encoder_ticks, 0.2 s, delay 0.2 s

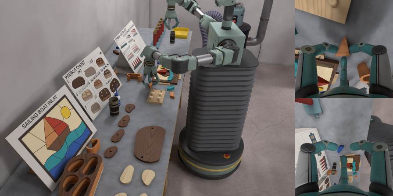R joints 123 69 -91 118 -120 142 46, 356 -360 225, 0 0 -100, -67 74 0, 34, tips 0 -25 133, 22 12 133, -22 13 133. L joints 92 31 -96 94 -121 102 65, 529 148 17, 0 0 -100, 83 56 1, 31, tips 0 24 132, 21 -12 132, -20 -12 133. Torso joints 326. Base. Camera 582 1763 981, -2 -83 -55, -100 2 0
3448,2834,1008,3386,678,3659,2566,34,0,-25,133,22,12,133,-22,13,133,3098,2401,951,3112,677,3208,2788,31,0,24,132,21,-12,132,-20,-12,133,326,0,0,2048

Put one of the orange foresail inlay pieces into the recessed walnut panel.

3448,2834,1008,3386,678,3659,2566,34,0,-26,132,22,12,133,-22,13,133,3098,2401,951,3112,677,3208,2788,21,0,21,133,17,-10,133,-15,-9,133,326,0,0,2048
